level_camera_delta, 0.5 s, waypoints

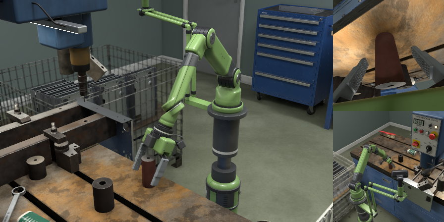R -74 690 1085, -38 88 -27, 57 0 -82, 104. Camera 736, 0 40 92, 100 1 0

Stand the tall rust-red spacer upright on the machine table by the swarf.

R500500500500500500434
